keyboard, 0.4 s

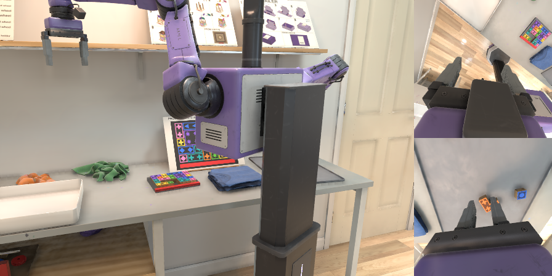R 446 437 1522, 0 100 0, 88 0 48, 34. L -429 -13 948, 0 100 0, 72 0 69, 94. Base. Camera 526, 0 23 97, 100 0 0

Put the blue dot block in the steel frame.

R> d62 f15 w21
